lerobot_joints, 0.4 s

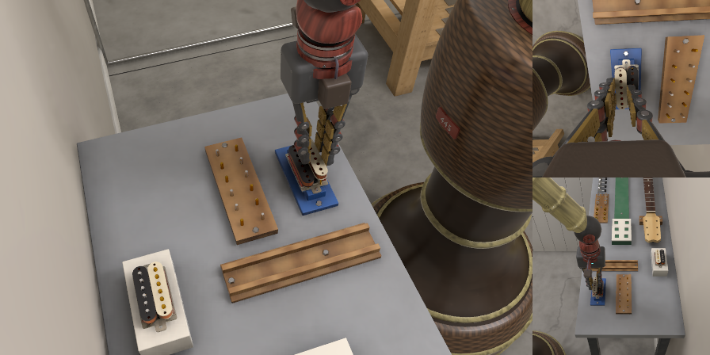R joints -6 8 34 106 0 32 -79, 498 49 67, -1 0 -100, 100 -9 -1, 17. Torso joints 246. Camera 751 464 644, -24 -55 -80, -92 40 0
{"j1.pos": -5.7, "j2.pos": 8.4, "j3.pos": 33.9, "j4.pos": 105.7, "j5.pos": 0.3, "j6.pos": 32.1, "j7.pos": -79.3, "grip.pos": 13, "t1.pos": 246.5}

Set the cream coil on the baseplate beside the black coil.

{"j1.pos": -5.6, "j2.pos": 9.0, "j3.pos": 34.3, "j4.pos": 105.5, "j5.pos": 0.4, "j6.pos": 31.3, "j7.pos": -79.4, "grip.pos": 9, "t1.pos": 246.5}
